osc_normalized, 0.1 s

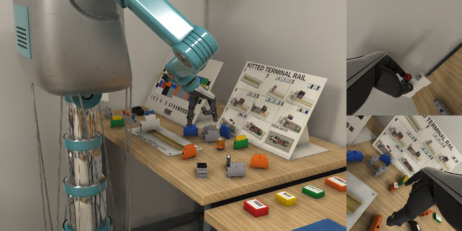R 368 -173 943, 0 0 -100, 100 -1 0, 61, tips 15 -5 124, 15 98 125, 6 44 74. L 254 490 942, -1 0 -100, -5 -100 0, 4, tips 15 -34 124, 16 -60 125, 6 -44 64. Base. Camera -498 -1468 1402, 48 83 -27, 87 -50 0

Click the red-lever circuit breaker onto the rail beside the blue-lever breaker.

[0.000, 0.000, 0.000, 0.000, 0.000, 0.000, -0.27, 0.000, 0.000, 0.000, 0.000, 0.000, 0.000, 0.000, 0.000, 0.000, 0.029, -0.011, 0.079, 0.005, 0.001, -0.170, 1.00, 0.000, 0.000, 0.000, 0.000, 0.000, 0.000, 0.000, 0.000, 0.000, 0.000, 0.000, 0.000]
